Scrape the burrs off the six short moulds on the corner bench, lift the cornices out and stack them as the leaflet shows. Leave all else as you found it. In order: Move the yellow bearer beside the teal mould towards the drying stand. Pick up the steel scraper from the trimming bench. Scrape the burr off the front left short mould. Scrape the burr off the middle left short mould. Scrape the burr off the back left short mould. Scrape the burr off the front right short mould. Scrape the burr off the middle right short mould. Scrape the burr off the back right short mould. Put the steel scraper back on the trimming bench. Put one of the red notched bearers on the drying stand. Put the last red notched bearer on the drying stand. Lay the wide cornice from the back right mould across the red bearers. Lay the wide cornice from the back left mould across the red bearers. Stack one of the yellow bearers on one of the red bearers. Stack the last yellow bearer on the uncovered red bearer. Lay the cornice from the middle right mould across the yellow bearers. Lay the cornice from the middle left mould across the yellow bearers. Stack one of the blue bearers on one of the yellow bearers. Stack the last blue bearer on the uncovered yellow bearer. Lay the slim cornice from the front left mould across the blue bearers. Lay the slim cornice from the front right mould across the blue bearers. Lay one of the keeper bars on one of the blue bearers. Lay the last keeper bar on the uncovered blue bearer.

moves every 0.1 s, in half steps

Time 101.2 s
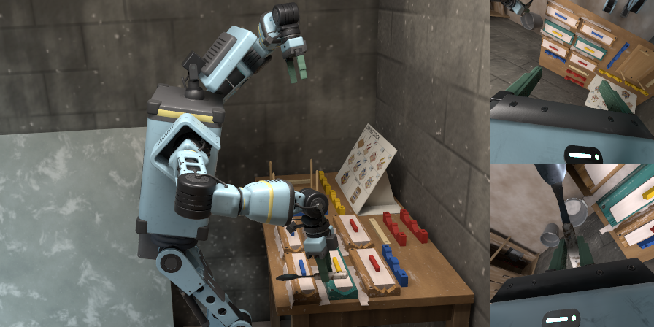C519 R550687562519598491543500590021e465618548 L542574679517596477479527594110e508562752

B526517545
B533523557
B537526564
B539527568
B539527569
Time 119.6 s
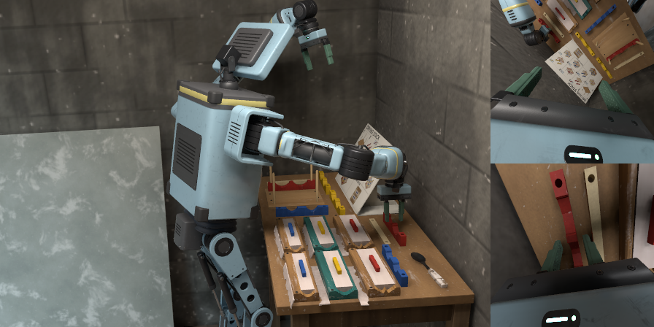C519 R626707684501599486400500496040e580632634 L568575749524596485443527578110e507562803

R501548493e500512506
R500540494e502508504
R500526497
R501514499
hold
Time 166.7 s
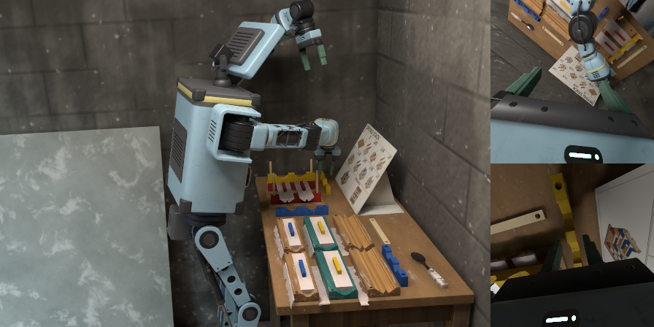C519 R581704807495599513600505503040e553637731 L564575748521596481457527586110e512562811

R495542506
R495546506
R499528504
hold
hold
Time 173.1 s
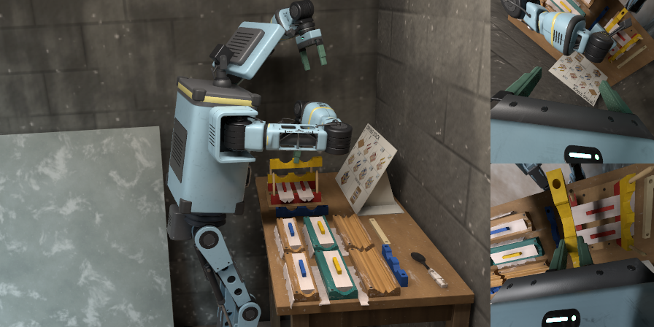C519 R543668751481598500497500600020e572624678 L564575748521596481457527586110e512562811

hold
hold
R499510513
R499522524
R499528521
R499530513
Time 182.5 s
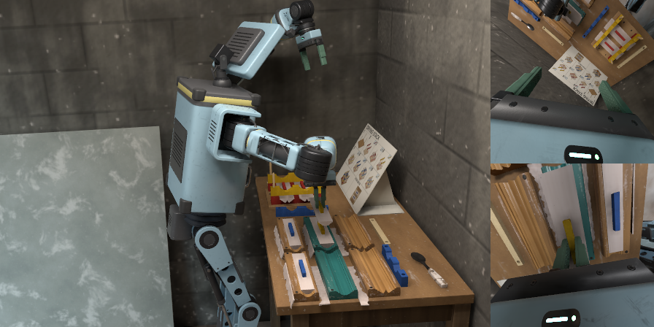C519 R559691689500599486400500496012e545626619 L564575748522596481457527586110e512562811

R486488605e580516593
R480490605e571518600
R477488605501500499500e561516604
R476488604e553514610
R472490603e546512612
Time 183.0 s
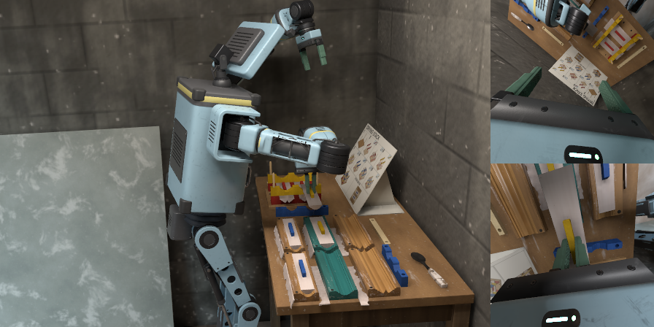C519 R553688718500599486400500497012e564631647 L564575748521596481457527586110e512562811

R470488604e537510615
R469490603e526508615
R466490600e516506614
R463488600e506502613
R460488600e500498613
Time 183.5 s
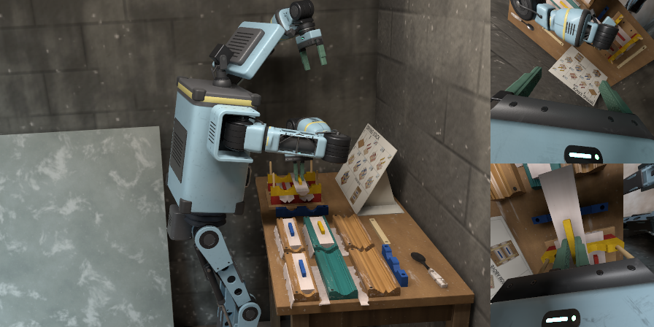C519 R545685746500599486400500497012e571633679 L564575748521596481457527586110e512562811

R459488599e496474612
R459492596e489472608
R461490590e480484597
R464490579
R471492560
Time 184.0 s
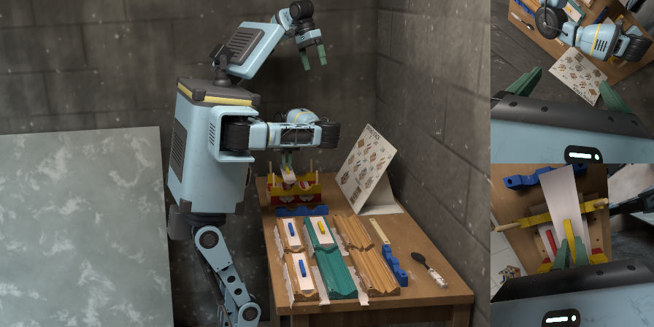C519 R534683770500599486400500496012e567628707 L563575748522596481457527586110e512562811

R480494542
R491496519
R497498506
hold
hold
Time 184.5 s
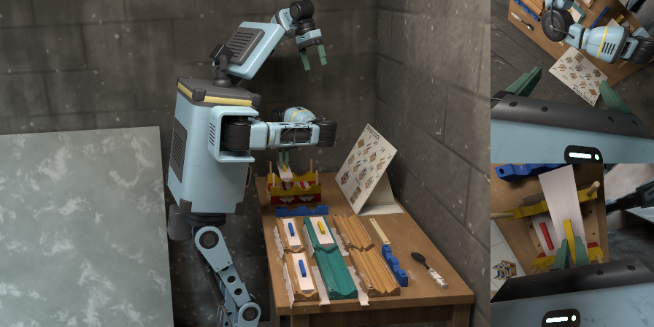C519 R533682774500599486400500496012e565628713 L564575748521596481457527586110e512562811

R499518499
R499538499
R499548499
R499546499
R500538500
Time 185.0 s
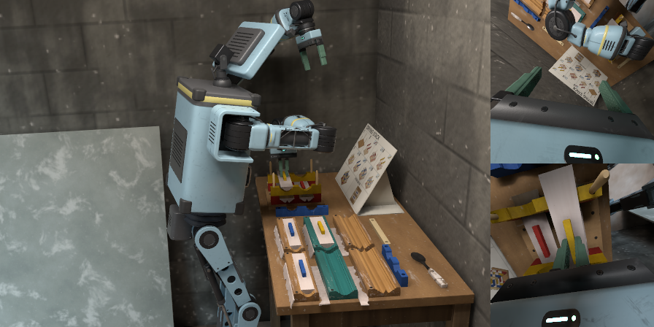C519 R532693774500599486400500496012e564634712 L564575748521596481457527586110e512562811

R500528500500500500512
R500514500
hold
hold
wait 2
R500476500
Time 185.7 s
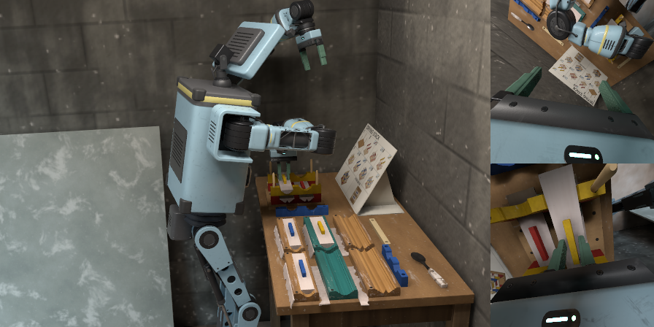C519 R532695774500599486400500496024e564636712 L564575748521596481457527586110e512562811

R501452496
R509442476
R514446450499500499508e523464456
R523468426e528474430
R529494409
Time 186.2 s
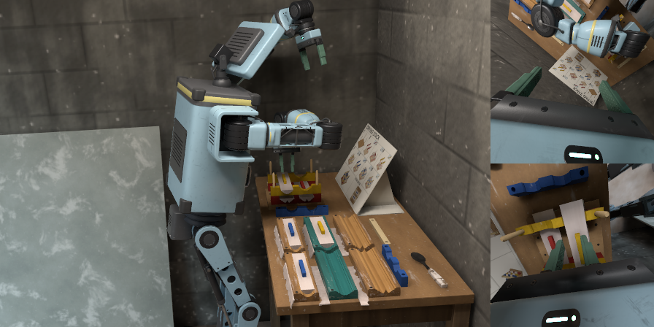C519 R536683761501599486400501496032e569628703 L563575748522596481457527586110e511562811

R530510402
R530514404499498501500
R530518404
R528520403
R528520403500500500500
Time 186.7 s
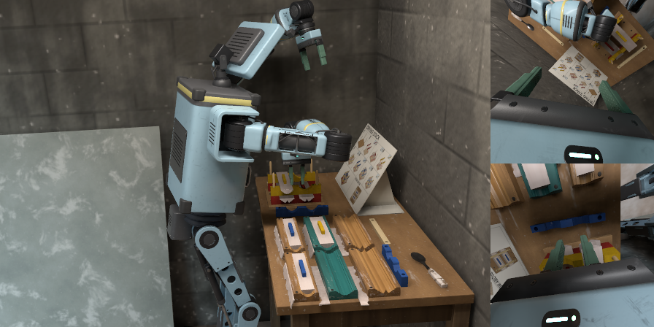C519 R544688735501599486400500496032e571630674 L564575748522596481457527586110e512562811

R528520403
R530520404e477492390
R530520404
R530520404
R528520406
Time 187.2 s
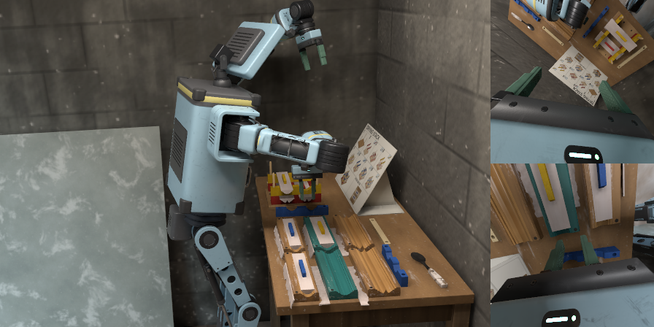C519 R551693708501599486400500496032e563629643 L564575748522596481457527586110e512562811

R528520403
R527520404
R526520412500498500500
R525518421
R518512440
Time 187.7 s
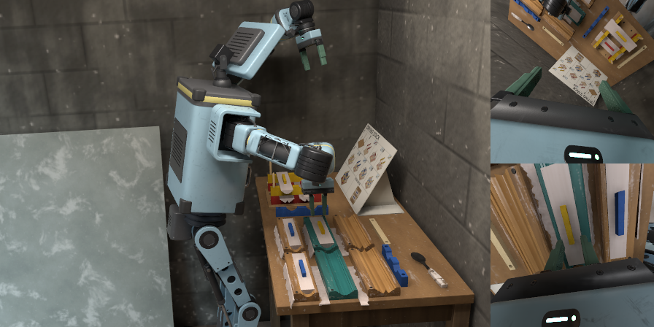C519 R558698684501599486400500495032e546627619 L564575748522596481457527586110e512562811

R512508461
R507504481
hold
hold
R501512501
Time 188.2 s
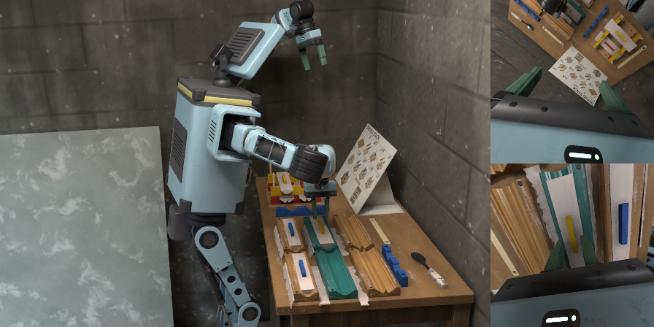C519 R559699681501599486400500495032e542626616 L564575748521596481457527586110e512562811

R501528499
R503534497499502501500e507506507
R503534497e507504507
R501528499
R499522499
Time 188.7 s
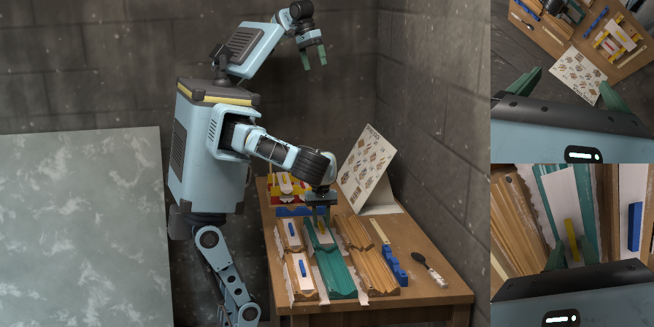C519 R559708680500599485400499495032e543628617 L564575748522596481457527586110e512562811

R499512499
hold
hold
R500500500500500500468
hold
hold
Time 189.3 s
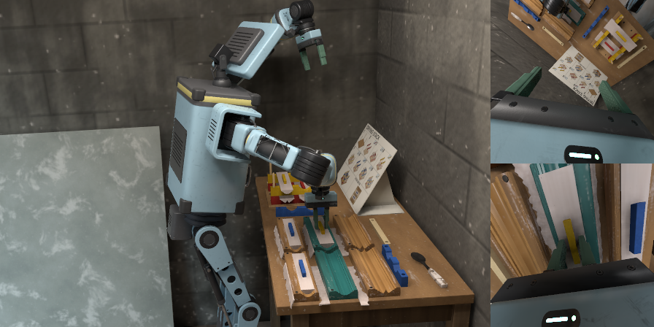C519 R559709680500599486400500495018e543628618 L564575748522596481457527586110e512562811

hold
hold
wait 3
R500492500
R500480500
R501464501
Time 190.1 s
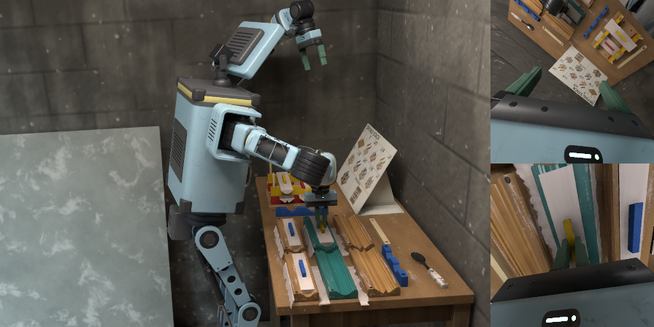C519 R559707680500599486400500496012e543628617 L564575748521596481457527586110e512562811

R499450504
R484440523
R469438548
R458454568
R451470581500500500500e566504570
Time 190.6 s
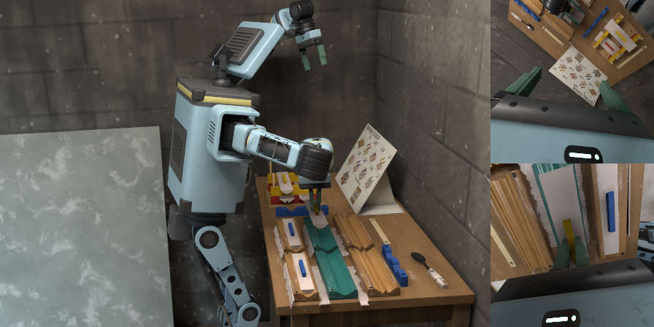C519 R554693689501599486400500496012e548625622 L563575748522596481457527586110e512562811

R454482589e573508591
R466488594e571512603
R479488598e561512610
R490488601e550508613
R497490602e541506613
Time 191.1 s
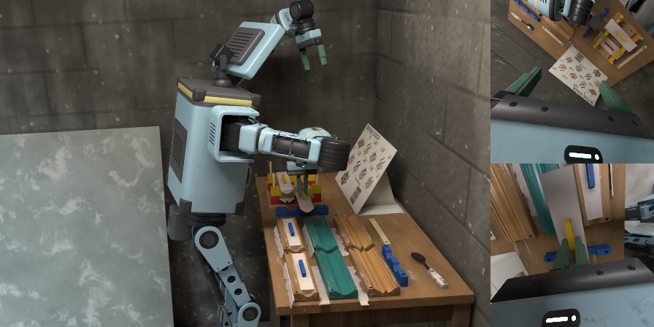C519 R546689715500599485400500496012e566628650 L564575748521596481457527586110e512562811

R501490603501500499500e531502609
R506490602
R508486602
R508488602500500500500
R510490600
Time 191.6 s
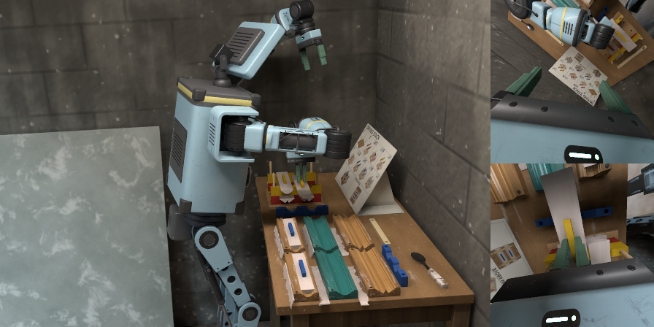C519 R548686743501599485400500496012e572629679 L564575748521596481457527586110e512562811

R511490602
R513488600
R513488594
R511490585e482488574
R509494561e486490553
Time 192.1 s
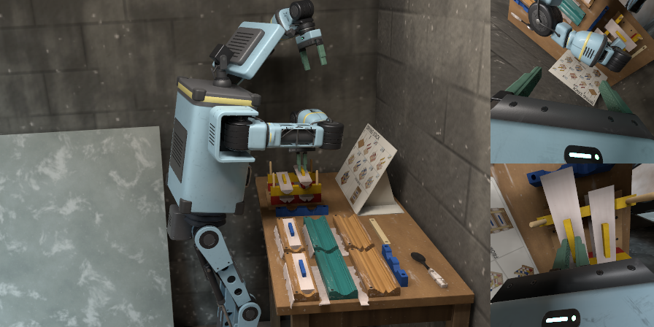C519 R551684770500599485400500496012e569627703 L564575748521596481457527586110e512562811

R507496539501502499500e491494533
R505498518
hold
hold
hold
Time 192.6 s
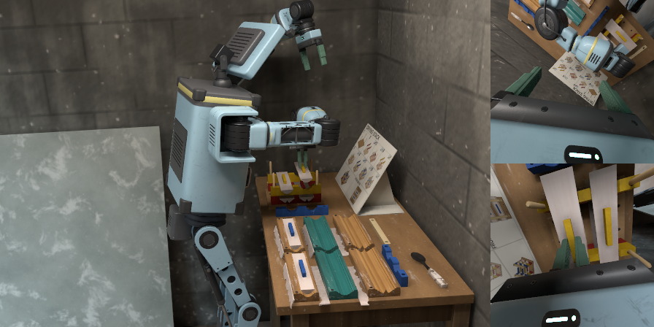C519 R552683775501599485400500497012e568626708 L564575748522596481457527586110e512562811

hold
hold
R499516499
R499534499
R500544500500498500500
R500542500
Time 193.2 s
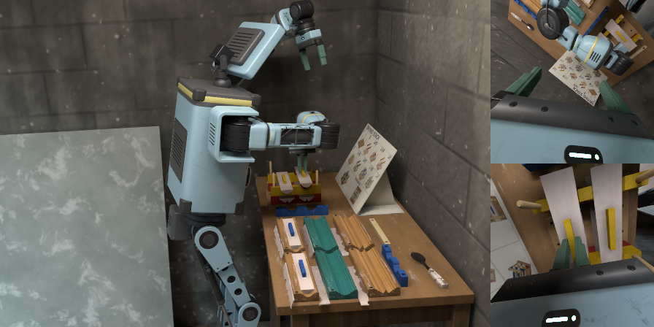C519 R552690775501599485400500496012e567630708 L564575748521596481457527586110e512562811

R499534501
R500524500500500500512
R500512500
R500504500
hold
hold
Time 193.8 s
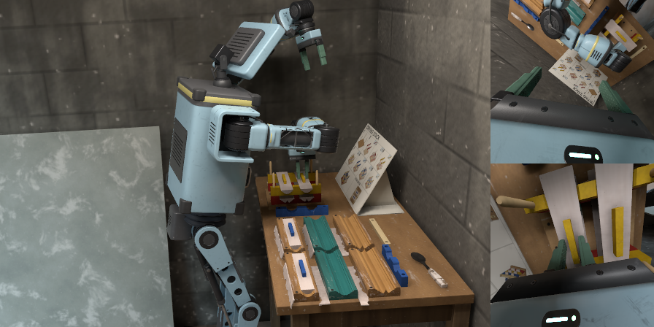C519 R552695775501599485400500496024e566633708 L564575748521596481457527586110e512562811

hold
R500474497
R501446487500500500510
R503428465
R507428438e522456441
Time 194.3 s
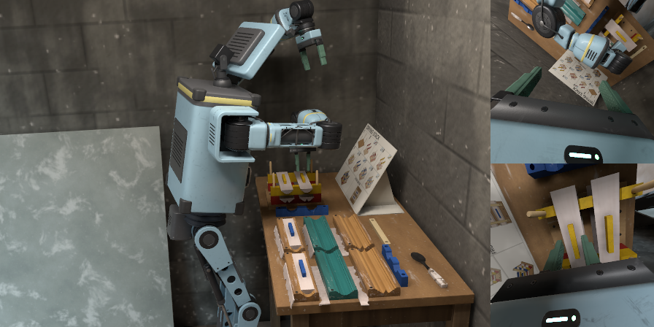C519 R553683769501599486400501496034e568628704 L563575748522596481457527586110e512562811

R507448413
R508470398
R510494391
R512508388
R517516389
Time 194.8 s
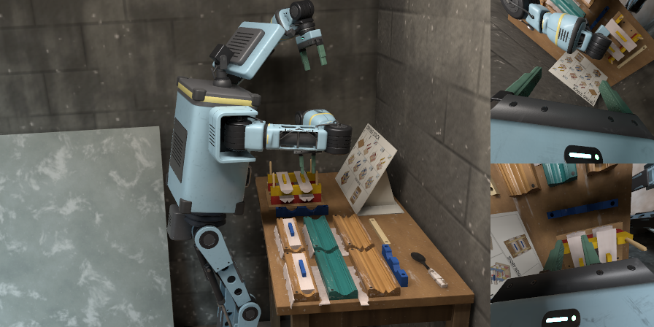C519 R555679741501599486400501496034e572624678 L564575748521596481457527586110e512562811

R524520393
R531522394499500501500e478500386
R537522397e470496389
R540522400e463498394
R541522401e458500399
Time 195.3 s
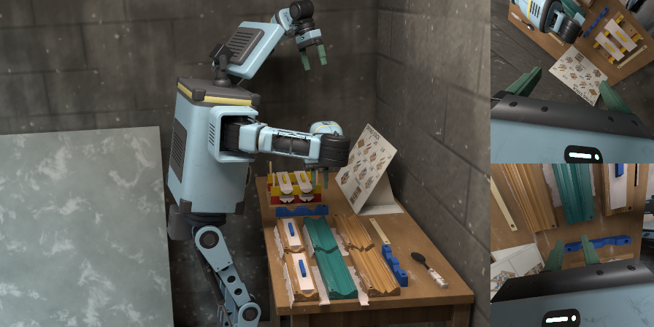C519 R564685713501599486400500496034e565625647 L564575748522596481457527586110e512562811

R544522401e452498405
R547520401e448496415
R548520402e447494422
R548522402
R550522404500500500500
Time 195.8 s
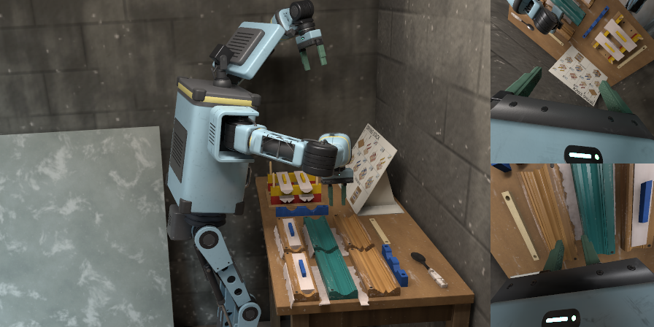C519 R576691685501599486400500496034e551624624 L564575748521596481457527586110e512562811

R550520404
R550520404
R551520405
R553520407500500500500
R551522405
